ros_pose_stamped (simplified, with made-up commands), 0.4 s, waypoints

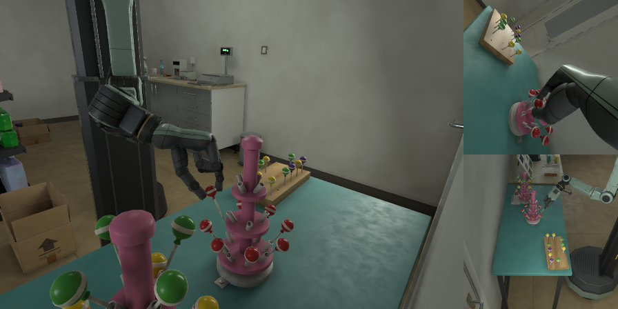R 542 45 147, 50 16 -85, 17 94 28, 11, tips 20 34 149, 22 73 150, 8 54 76, -14 52 67. Base. Camera 993 -219 418, -77 54 -35, 57 82 3
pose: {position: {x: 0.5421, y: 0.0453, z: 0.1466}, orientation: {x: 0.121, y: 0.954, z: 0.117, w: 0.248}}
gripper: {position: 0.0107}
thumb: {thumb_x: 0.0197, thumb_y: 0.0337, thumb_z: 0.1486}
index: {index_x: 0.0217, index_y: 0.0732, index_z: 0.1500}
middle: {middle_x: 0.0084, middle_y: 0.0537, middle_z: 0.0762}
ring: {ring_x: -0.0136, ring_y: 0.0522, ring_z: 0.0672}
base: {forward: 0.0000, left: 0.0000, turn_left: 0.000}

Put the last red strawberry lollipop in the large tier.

pose: {position: {x: 0.5479, y: 0.0472, z: 0.1378}, orientation: {x: 0.123, y: 0.954, z: 0.115, w: 0.246}}
gripper: {position: 0.0000}
thumb: {thumb_x: 0.0217, thumb_y: 0.0447, thumb_z: 0.1456}
index: {index_x: 0.0223, index_y: 0.0640, index_z: 0.1471}
middle: {middle_x: 0.0084, middle_y: 0.0537, middle_z: 0.0761}
ring: {ring_x: -0.0136, ring_y: 0.0523, ring_z: 0.0673}
base: {forward: 0.0001, left: 0.0000, turn_left: 0.001}
